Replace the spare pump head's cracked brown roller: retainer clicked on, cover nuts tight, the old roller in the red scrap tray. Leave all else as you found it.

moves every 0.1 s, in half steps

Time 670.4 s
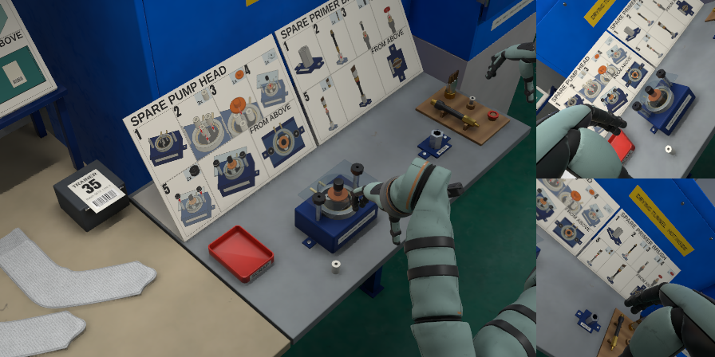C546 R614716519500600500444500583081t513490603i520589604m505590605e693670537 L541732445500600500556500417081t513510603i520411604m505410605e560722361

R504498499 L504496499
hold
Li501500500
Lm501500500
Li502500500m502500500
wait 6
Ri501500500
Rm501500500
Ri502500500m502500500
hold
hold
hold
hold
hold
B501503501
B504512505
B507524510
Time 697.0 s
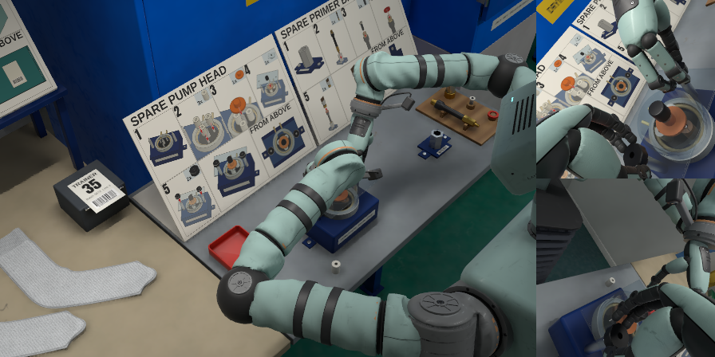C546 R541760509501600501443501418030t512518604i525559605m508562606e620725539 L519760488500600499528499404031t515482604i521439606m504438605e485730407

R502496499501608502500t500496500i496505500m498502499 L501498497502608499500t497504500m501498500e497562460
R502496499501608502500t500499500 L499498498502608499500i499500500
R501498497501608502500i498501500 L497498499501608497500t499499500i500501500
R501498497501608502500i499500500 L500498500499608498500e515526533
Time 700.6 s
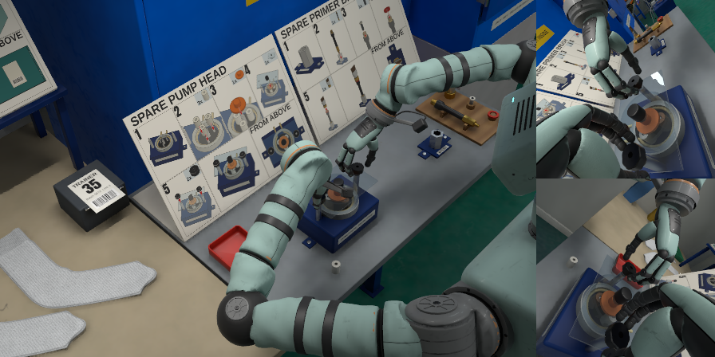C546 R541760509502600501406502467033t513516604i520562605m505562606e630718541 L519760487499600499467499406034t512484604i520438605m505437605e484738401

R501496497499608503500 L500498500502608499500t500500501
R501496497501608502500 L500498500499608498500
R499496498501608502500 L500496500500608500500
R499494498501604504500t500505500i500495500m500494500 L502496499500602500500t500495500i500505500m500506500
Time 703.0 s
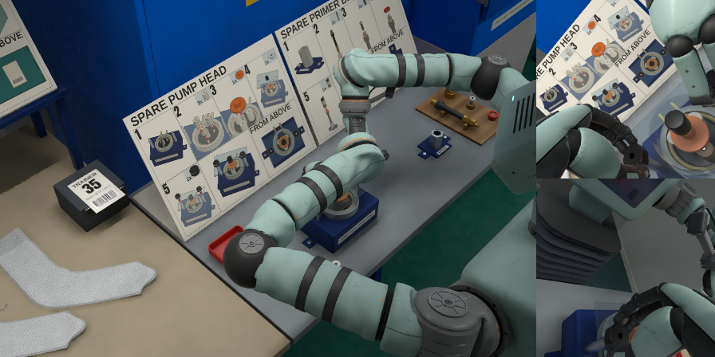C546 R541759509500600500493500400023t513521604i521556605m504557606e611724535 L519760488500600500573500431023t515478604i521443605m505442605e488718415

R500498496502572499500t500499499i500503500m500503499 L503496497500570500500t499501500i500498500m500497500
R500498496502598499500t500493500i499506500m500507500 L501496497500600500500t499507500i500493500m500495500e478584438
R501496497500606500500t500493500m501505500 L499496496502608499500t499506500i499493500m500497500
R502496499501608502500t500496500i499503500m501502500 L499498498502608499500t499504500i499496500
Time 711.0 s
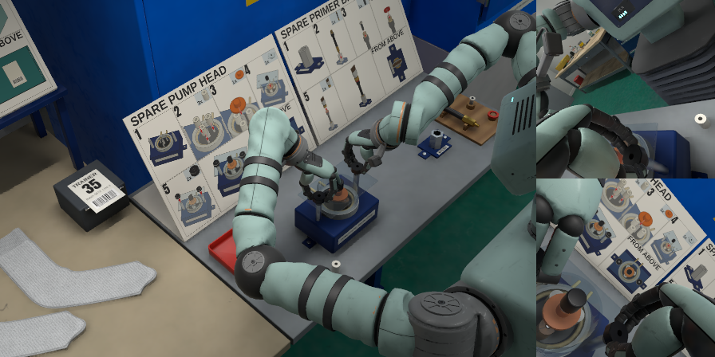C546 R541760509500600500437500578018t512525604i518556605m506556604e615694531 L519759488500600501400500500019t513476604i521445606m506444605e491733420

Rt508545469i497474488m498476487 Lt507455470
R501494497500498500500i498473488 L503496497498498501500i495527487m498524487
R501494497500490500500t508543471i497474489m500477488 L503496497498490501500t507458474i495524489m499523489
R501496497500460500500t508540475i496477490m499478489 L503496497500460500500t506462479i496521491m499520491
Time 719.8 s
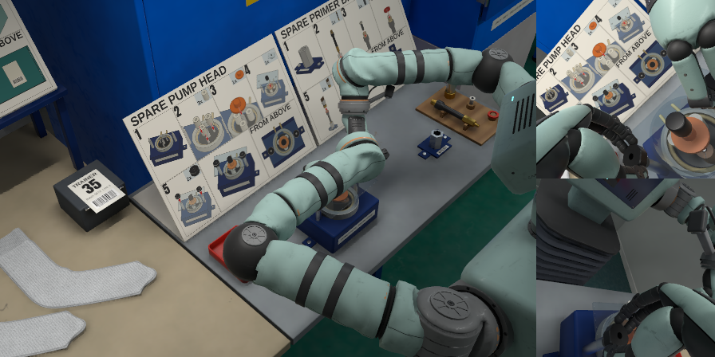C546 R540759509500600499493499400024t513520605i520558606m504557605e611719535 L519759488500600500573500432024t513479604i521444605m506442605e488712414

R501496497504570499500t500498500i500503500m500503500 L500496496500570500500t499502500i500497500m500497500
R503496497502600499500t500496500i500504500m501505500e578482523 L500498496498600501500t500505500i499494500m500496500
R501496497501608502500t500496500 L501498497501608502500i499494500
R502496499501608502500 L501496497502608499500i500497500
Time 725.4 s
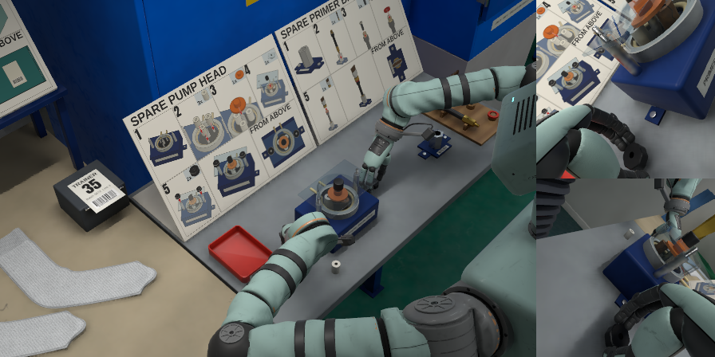C546 R553788524500600500428500430030t512518605i521560606m506562606e640732541 L506788472500600500541500409033t512484604i520437605m505438605e482736384

Rt501497500m500502500 L502496499
hold
hold
R501482497t500502500i500498500m500498500 L501484497
R501466497500502500500 L501470497t500498501i500503500m500503500
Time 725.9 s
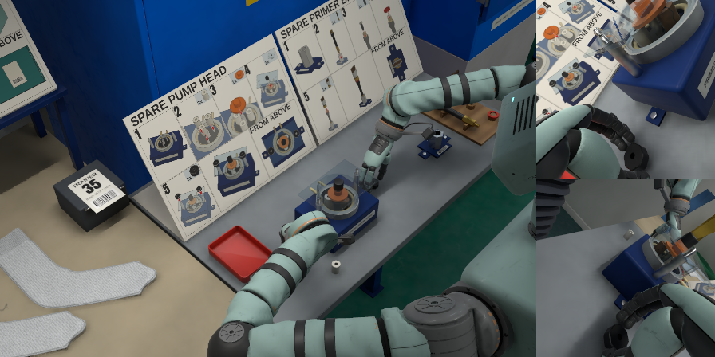C546 R553787524500600500428500430033t513516605i520562606m506562606e640732541 L506787472500600500541500409034t512484604i520437605m505438605e482735384

R500452496500512500500 L501456497500502500500t500498500i500501500m500502500
R498440494500524500500 L499442496500506500500t501492499i500504499m500504499
R494430490500530500500 L497432493500506500500t500499500i500501500m500501500
R490426487500534500500 L495424491500506500500t500494499i500503500m500503499
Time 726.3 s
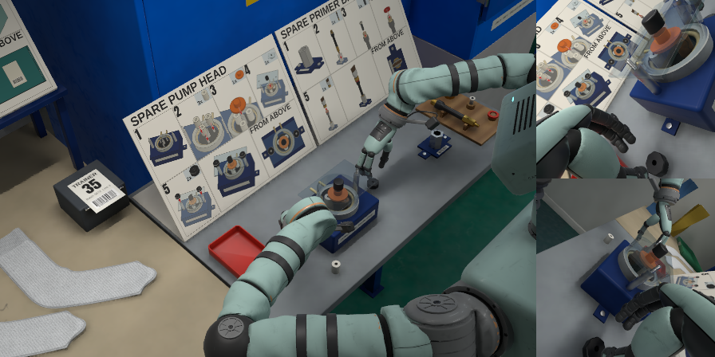C546 R552776524501600500420501440030t513518605i520560606m506561606e642724541 L506777472500600500539500408027t513480604i520440605m505441605e481727382

R486426482500534500500 L494428490500506500500t500501500i500500501m500500501
R482428477501534502500 L495436491500506500500
R475438469500534500500 L495446493m500499500
R465448460500534500500 L496456495499504498500
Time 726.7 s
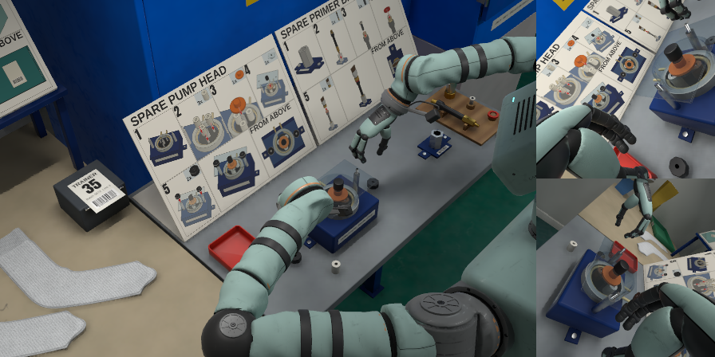C546 R548760518501600501406501466030t513518605i520560606m506561606e641713541 L504761470500600501535501406026t513480604i520441606m505441606e481718379

R458462452500534500500 L496468495
R453478445498532501500 L499478496500502500500
R453486445499532503500 L501488497
R458488448501530502500e435472482
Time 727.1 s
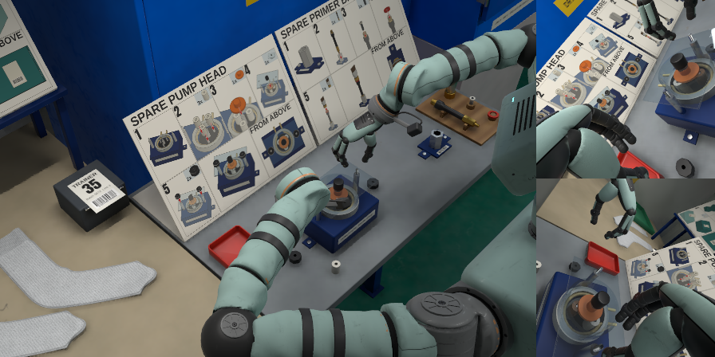C546 R537754507501600500400501491030t513518605i520560606m506561606e628706538 L504757469500600500533500405027t513480604i520440606m505441605e482716378

R466490455501526502500e443474481 L502496499
R473490463501522502500e452480482
R481492473500516500500
R489496483500510500500
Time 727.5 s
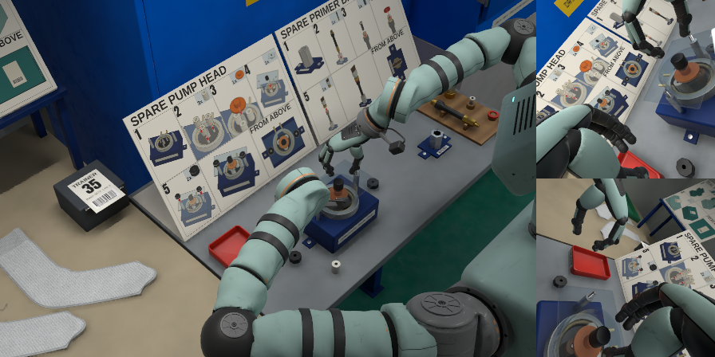C546 R531753499500600501400500507030t513518605i520560606m506561606e618701534 L504757469500600500533500406027t513480604i520440606m505441605e482716378

R495496493
hold
hold
R504496499
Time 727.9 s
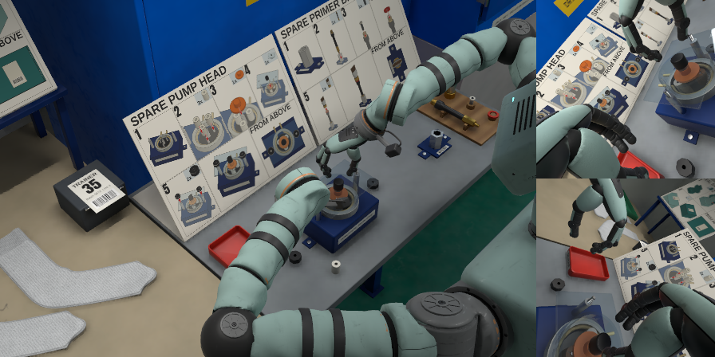C546 R530753498500600501400500510030t513518605i520560606m506561606e616700534 L504757469500600500533500406027t513480604i520440606m505441605e482716378

hold
hold
R502498499 Lt500501501i500499500
Lt500508502i499492501m500507497
Lt500517502i497481501m499520481
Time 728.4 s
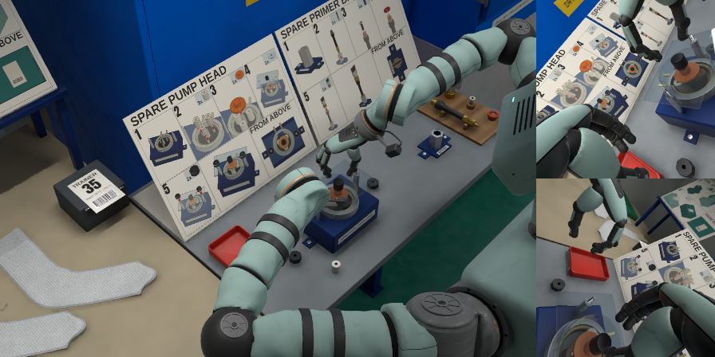C546 R530753498500600501400500510030t513518605i520560606m506561606e616700534 L504757469500600500533500406029t513482605i520438606m505443604e482716378

Lt500525499i496478499m499520468
Li495482498m500512467
Lt500515497i495488497m501503479
Lm501502491
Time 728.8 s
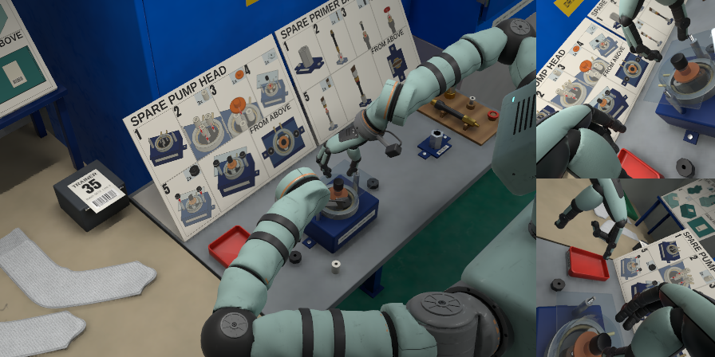C546 R530753498500600501400500510030t513518605i520560606m506561606e616700534 L504757469500600500533500406056t513506604i514414605m505462568e482716378

Lm500501495
hold
hold
hold
hold
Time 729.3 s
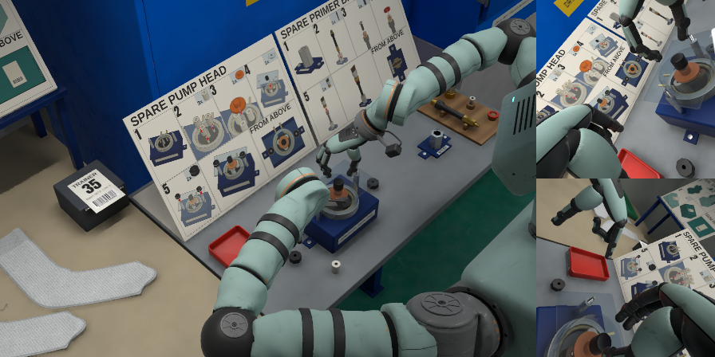C546 R530753498500600501400500510030t513518605i520560606m506561606e616700534 L504757469500600500533500406060t513511603i513412604m505463563e482716378

R504506499498502501500 Lt500496501i500501500
R504516500 L502496499t500491500i500507501
R504522500 Lt500487495i500512494
R504524499t500503500i500496500m500496500 Lt500486488i500510490
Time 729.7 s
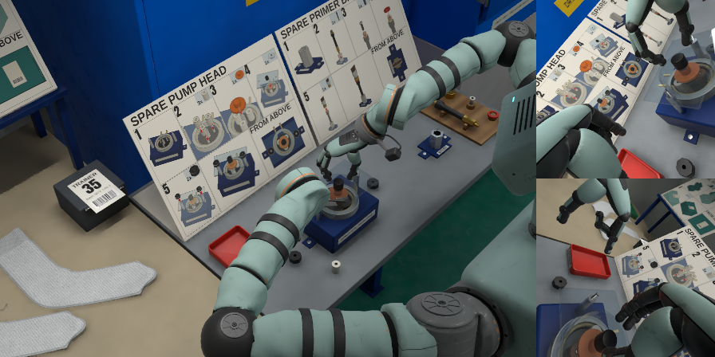C546 R530755498500600500401500511030t513518605i520560606m506561606e616703535 L504757469500600500533500406051t513504604i513418606m505463563e482716378

R504522499t500505500i500494500m500494500 Lt500488488i500507488
R502516499i500494500m500494500 Lt501489491i501507490
R502510499t500505500i500494500m500494500 Lt501489496i501510495
R502504499t500504500i500494500m500494500 Li501510497
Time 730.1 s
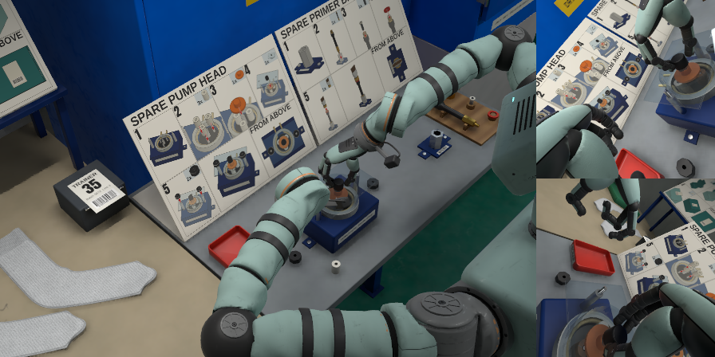C546 R530760498500600500401500511019t513523605i520554606m506555606e616705535 L503757469500600500533500406025t514486591i513433592m505463563e482716378

Rt500504500 Li500506499
R504500499t500505498i499497498m500497498 Li500504500
Rt501512497i499495498m499495497 Lt500501500
Rt502517494i498493497m499492496 Lt500499500
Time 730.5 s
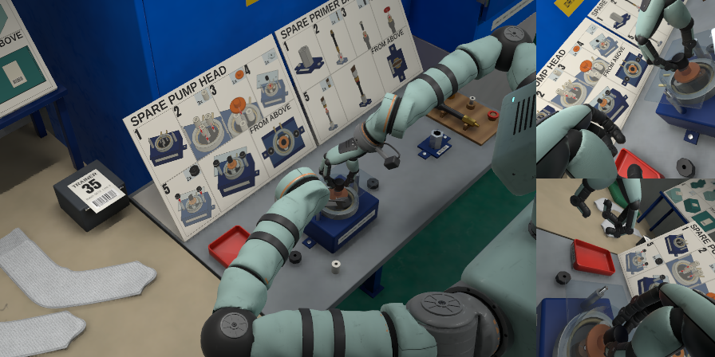C546 R530761498500600500401500511016t513524604i520552605m505553606e616705535 L503757469500600500533500406018t514482591i514440592m505463563e482716378

Rt502516495 Lt499502500i500502500
Rt502516495i499491498m500491497 Lt500498499i501504498m501500498
R502498499i499491497 L504496499t500499500i500500499m500500499
Rt501510497i499494498m500494498 L504496500i500499500
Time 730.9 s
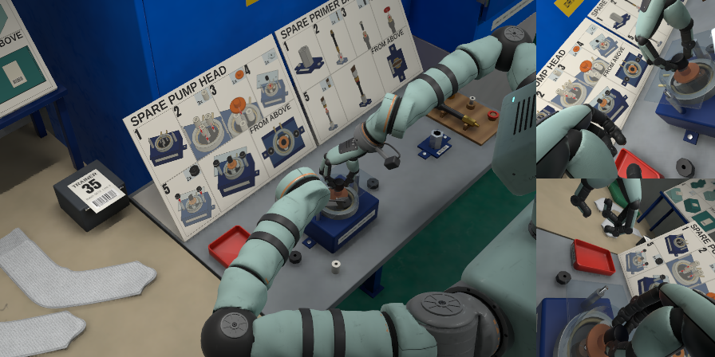C546 R530761498500600500401500511014t513525604i520551605m505552606e616705535 L504757469500600500533500406015t514481590i514442591m505463562e482716378

Rt501512496i499493498m500493497 Lm500500501
Rt501514496
Rt502516495m500492496
Ri498492497
R504490499
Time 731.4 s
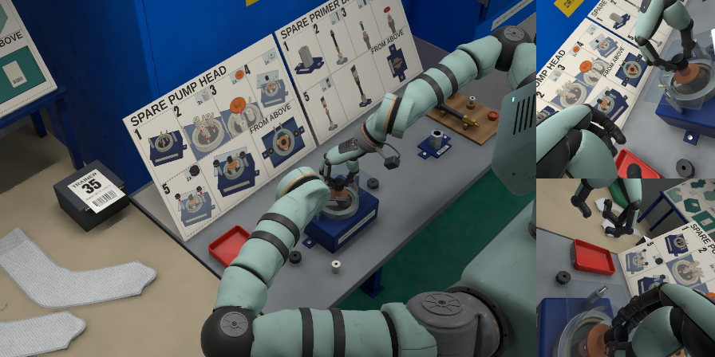C546 R530761498500600500401500511014t513525604i521551605m506552605e616705535 L504757469500600500533500406016t514481591i514441591m505463563e482716378

R504476499m499492497
R502458499
R504442499
R508436503
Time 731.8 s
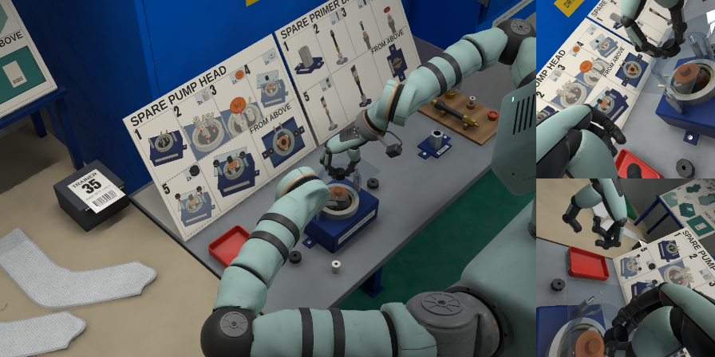C546 R530751498500600500401500511014t513525604i520551605m505552605e617701534 L504756469500600500533500406016t514481591i514441591m505463563e482716378

R513440512
R523456525
R537476539
R551490553 L508496505
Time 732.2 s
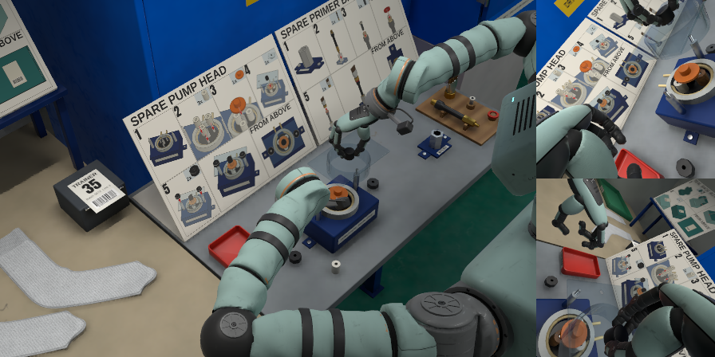C546 R536744505500600500401500511014t513525604i520551605m505552605e625697535 L504757469500600500533500406016t514481591i514441591m505463563e482716378

R559498565 L519496516
R564502572 L531496531
R567504573 L543496544
R563510568 L553496554
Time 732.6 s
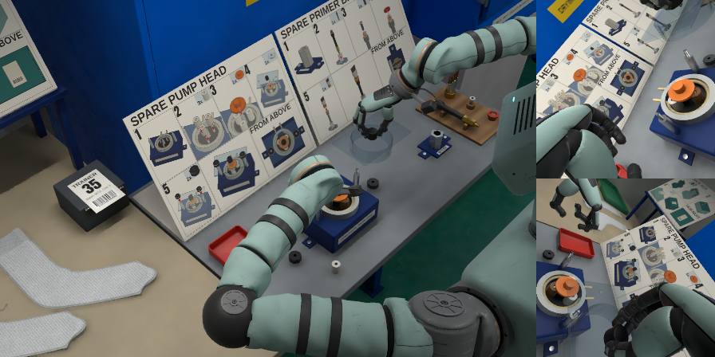C546 R550745521500600500401500511014t513525604i520551605m505552605e643700538 L511756478500600500533500406016t514481591i514441591m505463563e482716388

R553518559 L561496562
R543522550 L561500564
R535522540 L557504559
R527518530 L549506550
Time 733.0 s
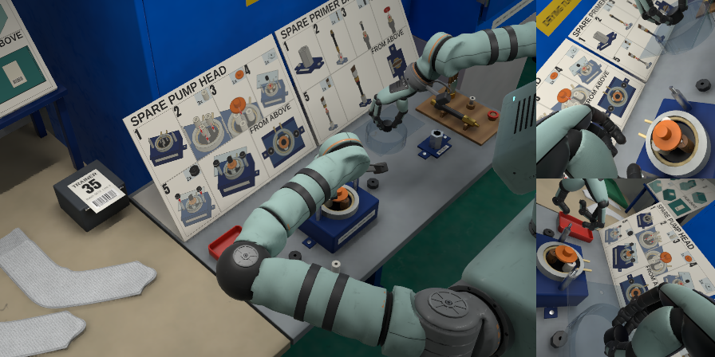C546 R558750531500600499401500511014t513525604i520551605m505552605e655704538 L523757490500600500533500406016t514481591i514441591m505463563e485716408

R519510521 L541504540
R511504511 L531502529
L520502518
L512500508
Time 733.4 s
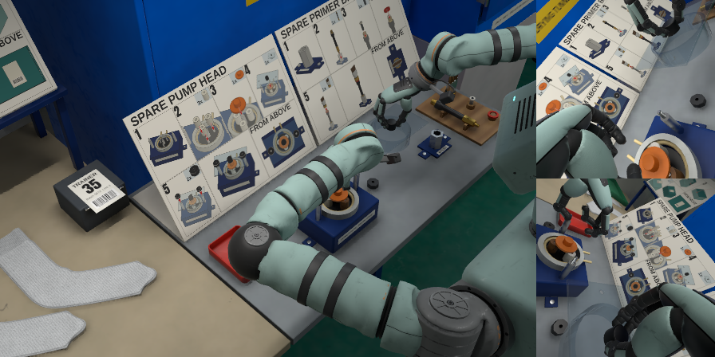C546 R561752535500600500401500511014t513525604i520551605m505552605e658705537 L530758498500600500533500406016t514481591i514441591m505463563e490717418

hold
L501496497
L501496497500500500500
hold
R501496497
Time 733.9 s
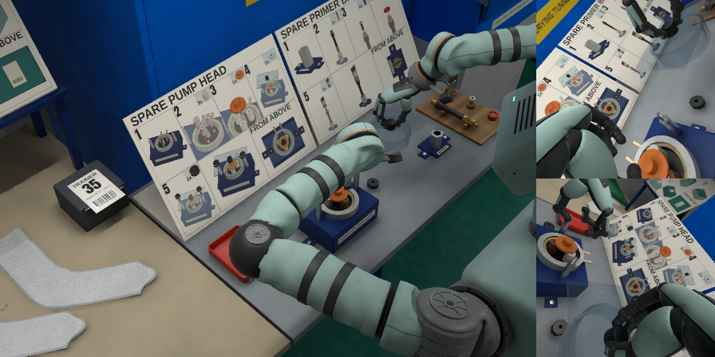C546 R561752535500600500401500511014t513525604i520551605m505552605e658705537 L531758499500600500533500406016t514481591i514441591m505463563e490717419

hold
L499496496
R499496496 L498496494
L498498494
R500496496
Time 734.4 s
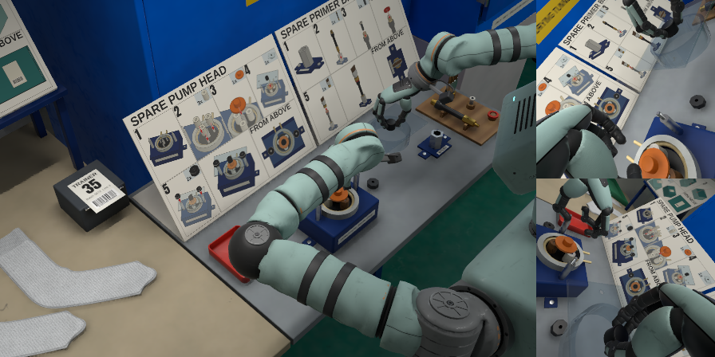C546 R561752535500600500401500511014t513525604i520551605m505552605e657705537 L530758498500600500533500406016t514481591i514441591m505463563e490717418

hold
hold
L500510496
L498524494
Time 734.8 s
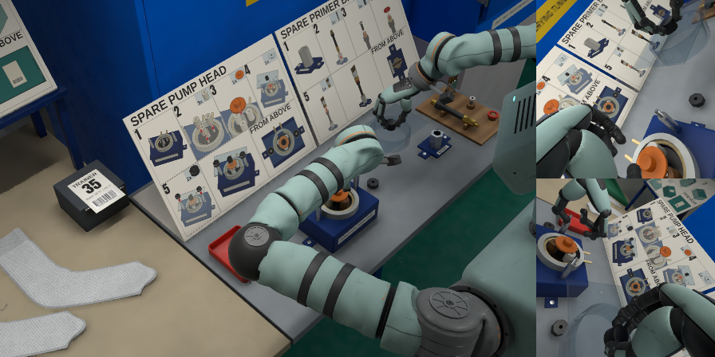C546 R561752535500600500401500511014t513525604i520551605m505552605e658705537 L530760498500600500533500406016t514481591i514441591m505463563e490717418

L498532494
L500534496
L501530497
L501522497
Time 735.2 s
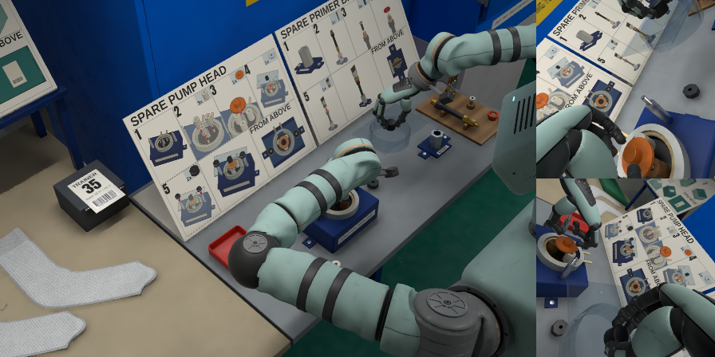C546 R561752535500600500401500511014t513525604i520551605m505552605e658705537 L530768498500600500533500406016t514481591i514441591m505463563e489723418

L501514497
L501508497
hold
L499498496
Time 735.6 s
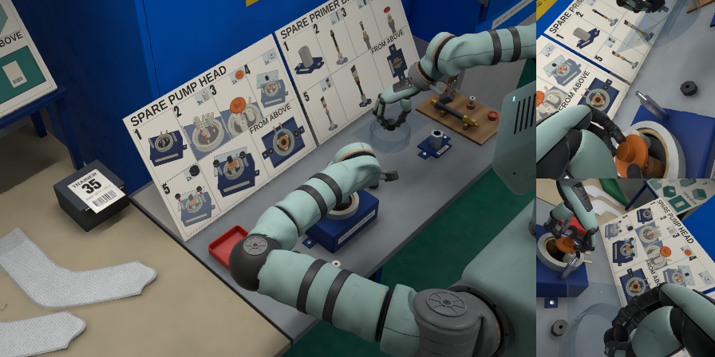C546 R561752535500600500401500511014t513525604i520551605m505552605e658705537 L530770498500600500533500406016t514481591i514441591m505463563e489724418

Lt501497500i500502500
Lt501495500i501505500
hold
Li500505500
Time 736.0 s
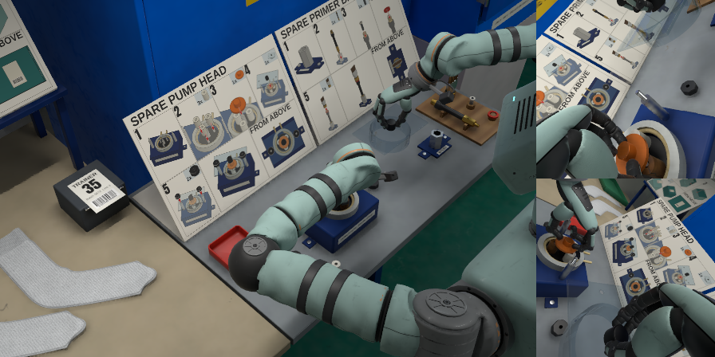C546 R561752535500600500401500511014t513525604i520551605m505552605e658705537 L530770498500600500533500406010t514477591i515445591m505463563e489724418

Lt500498500i500501500
Lt500498500i500499500
Lt500498500i500499500
Lt500497500
Rt501516495i498491497m500493497 Lt500497500
hold
Lt500499499i500504499
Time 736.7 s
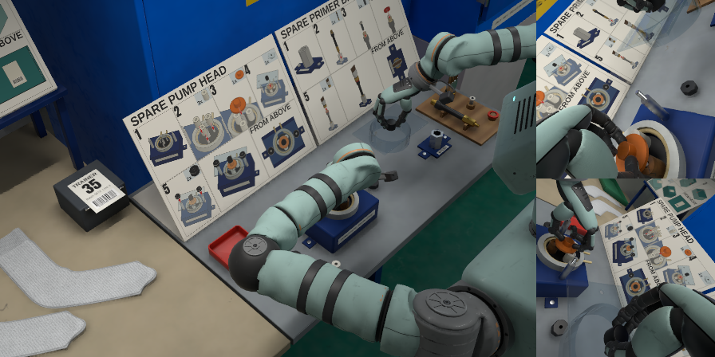C546 R561752535500600500401500511014t513525604i520551605m505552605e658705537 L530770498500600500533500406006t515473591i515444592m505463563e489724418

Lt501492495i502511495m500500498
Lt502485491i503516491m500500497
Lt502483490i503517490
Lm500500497
Li503517490
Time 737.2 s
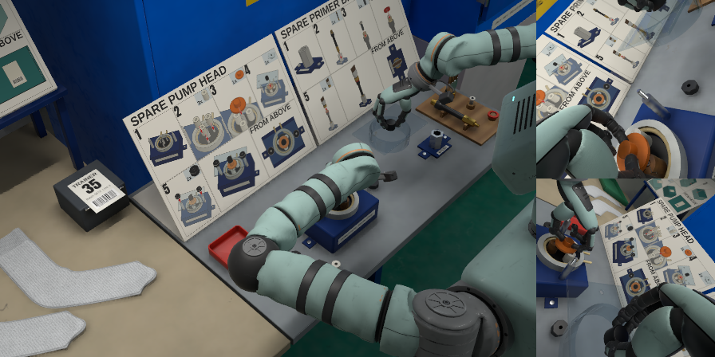C546 R561752535500600500401500511014t513525604i520551605m505552605e658705537 L529770498500600500533500406005t516472590i517446591m505463559e489724418

Lm500500497
hold
hold
L501494497t503484491i503516491m500500498
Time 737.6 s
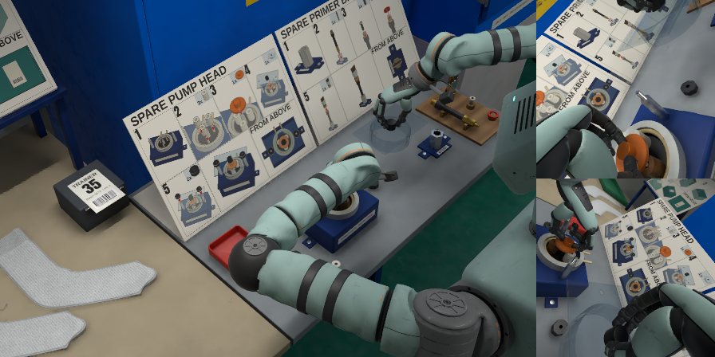C546 R561752535500600500401500511014t513525604i520551605m505552605e658705537 L530770498500600500533500406004t514472590i515446591m505463556e489724418

L501492497t502489494i502512494m500500498
L501488497t501492496i501509496m500500498
L503484497t501490494i501511494m500500498
L501484497t502488492i503512493
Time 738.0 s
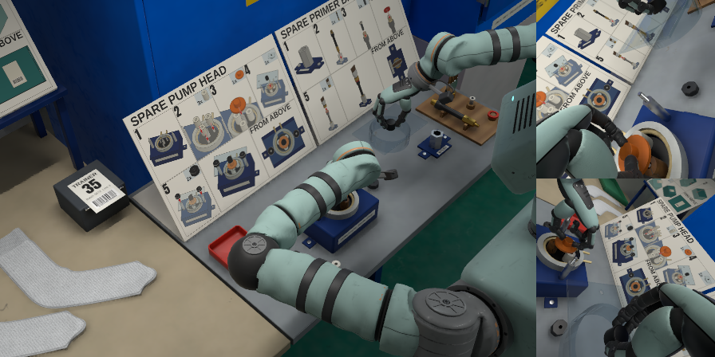C546 R561752535500600500401500511014t513525604i520551605m505552605e658705537 L530769498500600500533500406005t515472591i515447591m505463554e489724418

L501486497t502486491i503514492m500499498
L501490497t502485491i502515492
L501492497t503483490i502517490
L501494497
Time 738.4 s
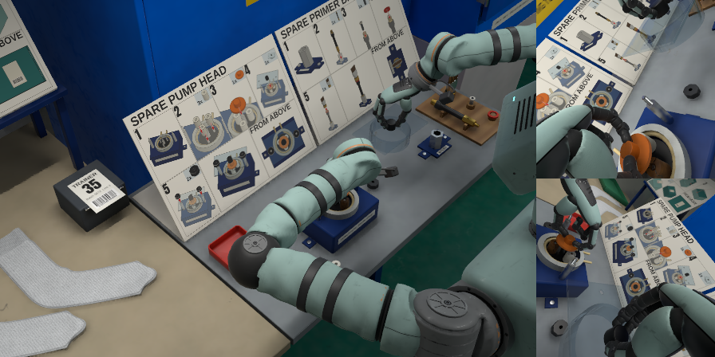C546 R561752535500600500401500511014t513525604i520551605m505552605e658705537 L530767498500600500533500406005t513472590i518447592m505462552e489722418

L501494497t504481489i498518489
L501492497
L501492497
L500490496
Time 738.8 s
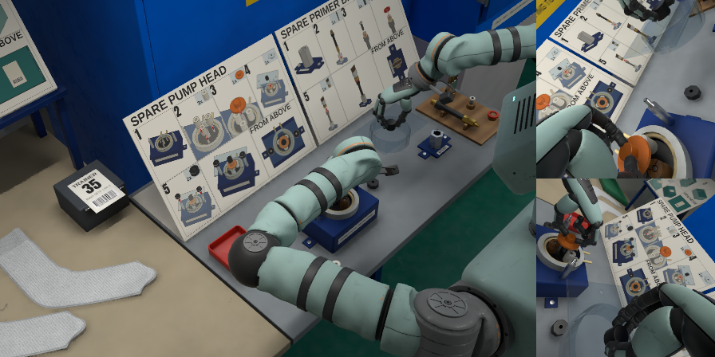C546 R561752535500600500401500511014t513525604i520551605m505552605e658705537 L530766498500600500533500406005t514472591i515447592m505462552e489722418

L500484496
L501476497
L501472497
L501476497
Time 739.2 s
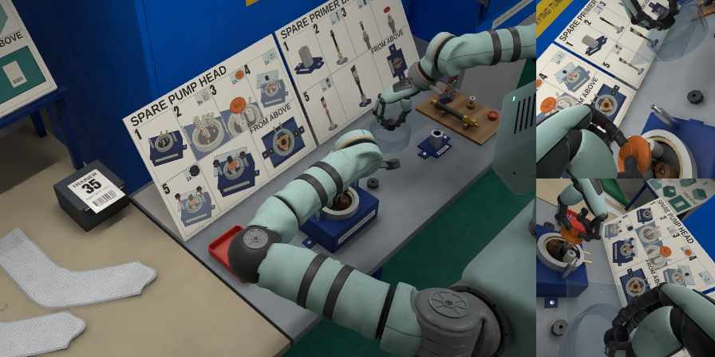C546 R561752535500600500401500511014t513525604i520551605m505552605e658705537 L530761498500600500533500406005t514472591i515447592m505462552e489719418

L499480498
L499486496
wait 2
L501498497
hold
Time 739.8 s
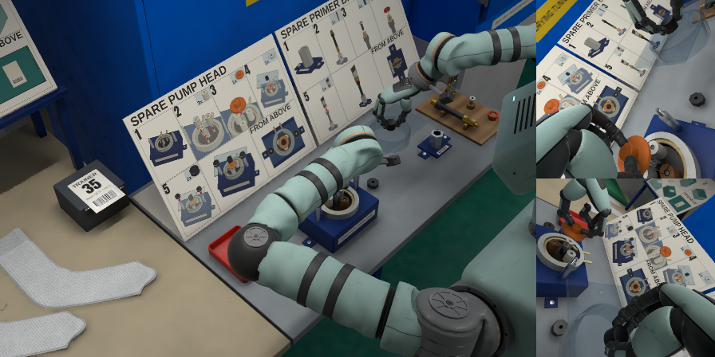C546 R561752535500600500401500511014t513525604i520551605m505552605e658705537 L530760498500600500533500406005t514472591i515447592m505462552e489717418

hold
L497488486t503484490i503516491
L491480471t503485492i503514492
L485476456t503487493i502513493
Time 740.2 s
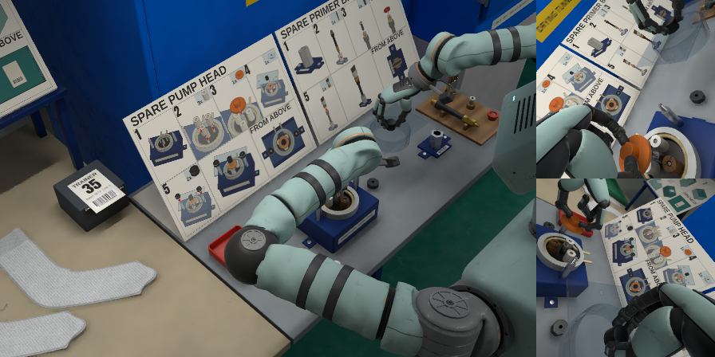C546 R561752535500600500401500511014t513525604i520551605m505552605e658705537 L529758495500600500533500406005t514472591i517447592m505462552e488716415

L479474446t503488494i500512494
L475488435t503489494i500511494
L474508427500500500500i502510495
L472532427t502490495
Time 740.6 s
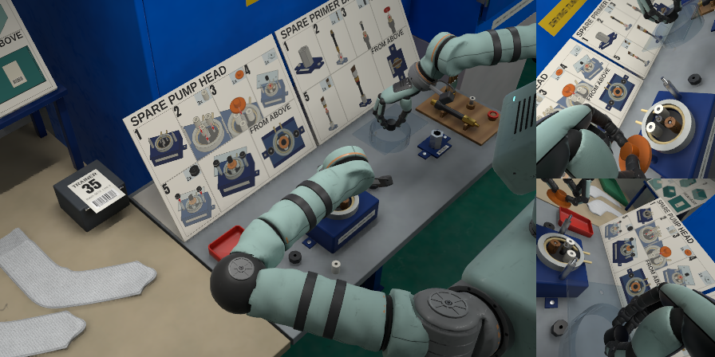C546 R561752535500600500401500511014t513525604i520551605m505552605e658705537 L523757480500600501533501406005t516473591i515447592m505462552e484714401

L473554431t501490495i502509495
L474564433
L474568433
L476568432
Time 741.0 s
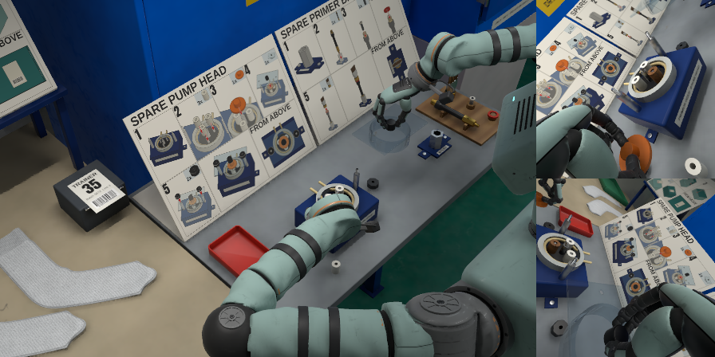C546 R561752535500600500401500511014t513525604i520551605m505552605e658705537 L517772465500600501533501406005t516473591i515447592m505462552e481722384

L477564436
L480558443
L482552453
L488544470
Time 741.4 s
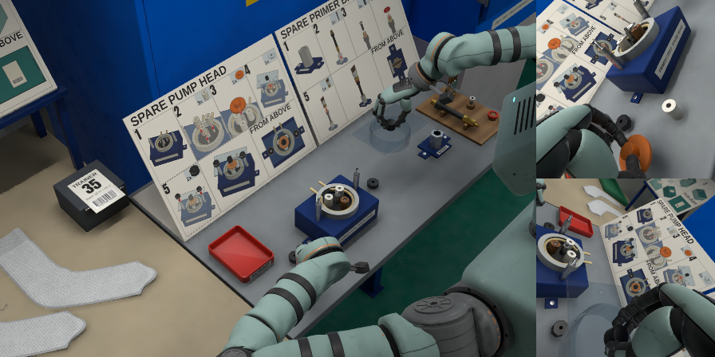C546 R561752535500600500401500511014t513525604i520551605m505552605e658705537 L512785454500600501533501406005t516473591i515447592m505462552e483728368

L495538482t500493497i501507497
L499528492t500497499i500502499
L501518497t500501500i500499500
L502508499t500502500
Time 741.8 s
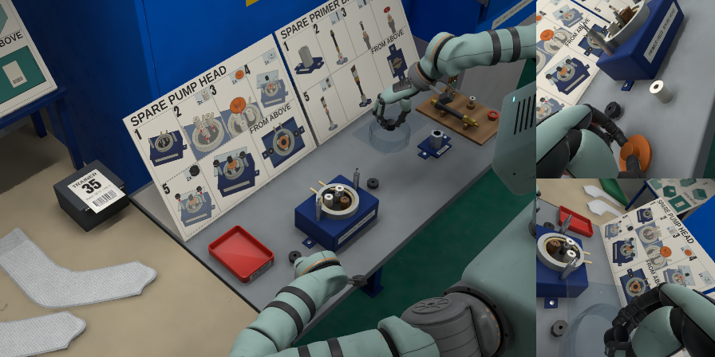C546 R561752535500600500401500511014t513525604i520551605m505552605e657705537 L512791452500600500533500406007t516473591i515446592m505462552e483732366

L502498499t500502500i500498500
Lt500503500i500498500
Lt499506501i499495500m500500502
L499494498t499505500m500501505
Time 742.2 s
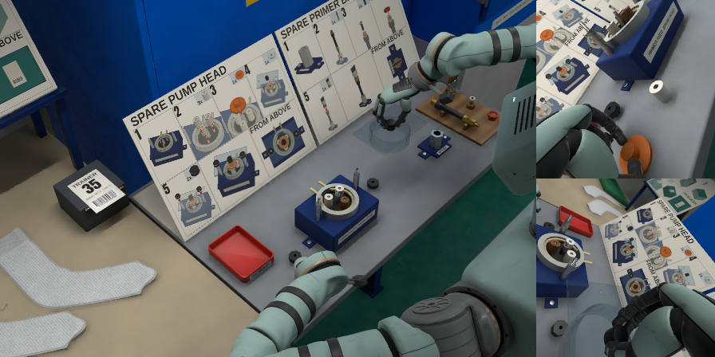C546 R561752535500600500401500511014t513525604i520551605m505552605e657705537 L512791452500600500533500406013t516478591i515442592m505462553e483732366

L501492497m500502506
L502482499t499502499m500501506
L502472499m500500505
L501462497
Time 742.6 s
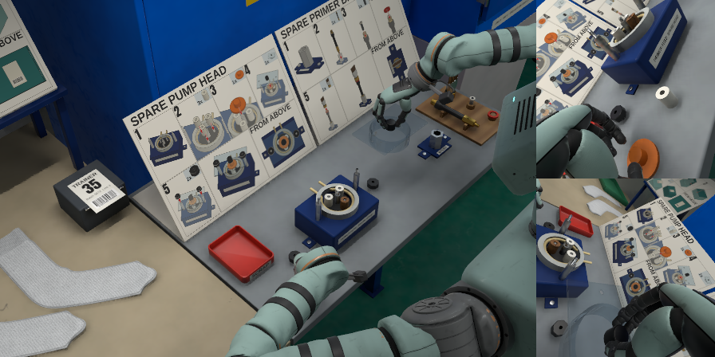C546 R561752535500600500401500511014t513525604i520551605m505552605e657705537 L512788452500600500533500406016t515480591i514441592m505464560e483730366

L501458497t499500500
L502472499m500500501
hold
hold
hold
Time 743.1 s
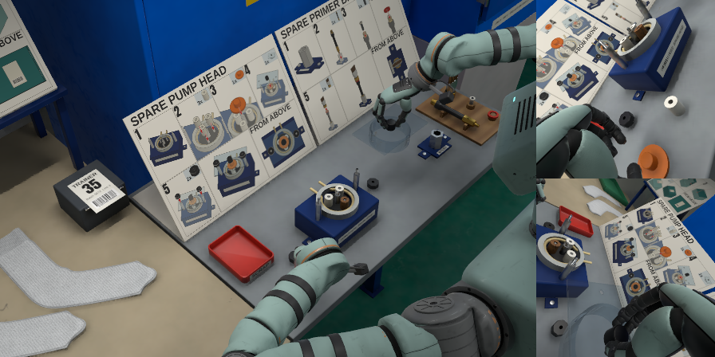C546 R561752535500600500401500511014t513525604i520551605m505552605e657705537 L512782453500600500533500406016t514480591i514441592m505464562e483726366

Rt500517495m500494498
hold
L504498499
hold
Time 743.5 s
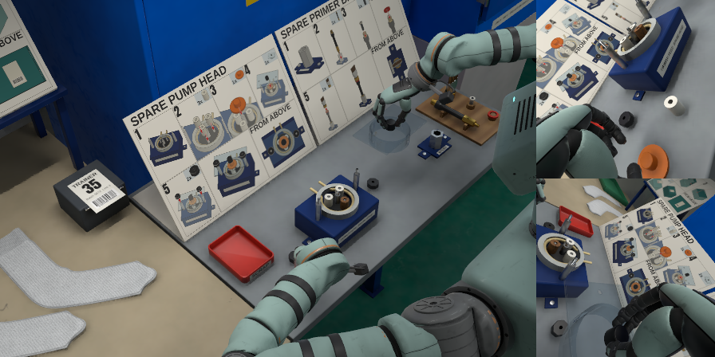C546 R561752535500600500401500511014t511525604i520551605m505553606e657705537 L512783453500600500533500406016t514480591i514441592m505464562e483726366

hold
hold
Lt500501501i500499501m500500501
Rt503516495m500492497 Lt501505507i500493508m499499510
